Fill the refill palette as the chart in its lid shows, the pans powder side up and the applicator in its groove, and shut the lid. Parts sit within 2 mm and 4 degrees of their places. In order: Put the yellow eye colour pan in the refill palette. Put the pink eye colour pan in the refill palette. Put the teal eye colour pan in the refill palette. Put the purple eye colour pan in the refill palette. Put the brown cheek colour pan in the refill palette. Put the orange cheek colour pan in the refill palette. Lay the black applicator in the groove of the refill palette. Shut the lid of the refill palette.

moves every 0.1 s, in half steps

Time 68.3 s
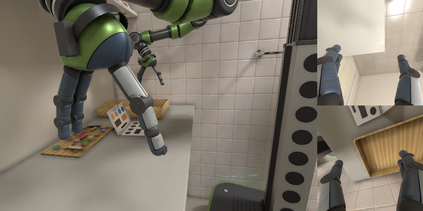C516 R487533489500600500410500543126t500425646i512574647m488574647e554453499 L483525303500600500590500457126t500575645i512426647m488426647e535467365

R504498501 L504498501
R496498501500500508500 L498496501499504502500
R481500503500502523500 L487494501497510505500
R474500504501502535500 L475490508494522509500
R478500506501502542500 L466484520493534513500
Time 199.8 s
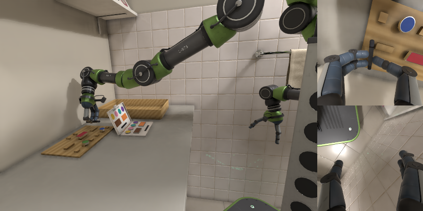C516 R643611473482595526447469579126t500425646i512574647m488574647e686540398 L413575453500600504496504400006t500513629i512489630m488489630e490515429

hold
L504496499
hold
hold
hold
L504486491500504500500
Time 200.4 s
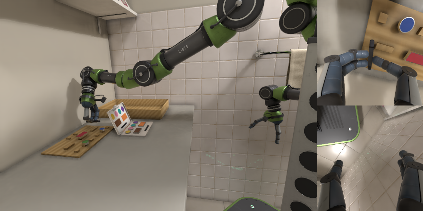C516 R643611473482595526447469579126t500425646i512574647m488574647e686540398 L413575453500600504496504400006t500513629i512489630m488489630e490515429

L507476481500510500500
L510474461499522502500
L517482444499534502500
L520490431498544499500
L524494424498548499500
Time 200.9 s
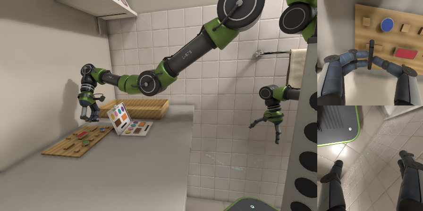C516 R643611473482595526447469579126t500425646i512574647m488574647e686540398 L415572446501600504480504402006t500513629i512489630m488489630e496526424

L525494422498548499500
L525494422498548499500
L524494424498548499500
L523494421498550499500t500499500
L523494421498550499500
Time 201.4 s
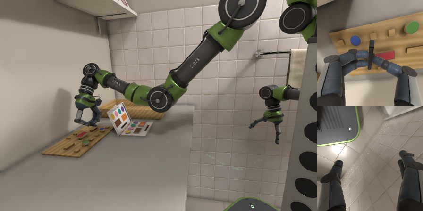C516 R643611473482595526447469579126t500425646i512574647m488574647e686540398 L420571430502600502448503415006t500513629i512489630m488489630e505540414

L523494421498548499500
L524494424498548499500
L528494427498548499500
L540496434498548499500
L559496447500548500500
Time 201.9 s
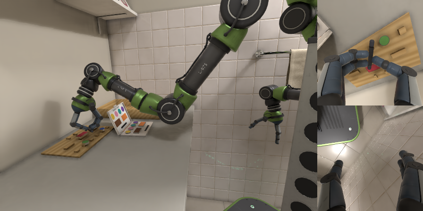C516 R643611473482595526447469579126t500425646i512574647m488574647e686540398 L425570415503600500422503437006t500512629i512489630m488489630e513548405

L587500467500548500500
L611500486500546500500
L628502507500544500500
L636504524501540498500
L635504538502540499500
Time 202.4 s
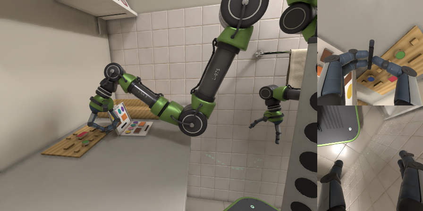C516 R643611473482595526447469579126t500425646i512574647m488574647e686540398 L446571413503600499406502465006t500512629i512489630m488489630e533558399

L629506553502540499500
L617506568502542499500
L607506582501542498500
L596506591501542498500
L588506598502542499500
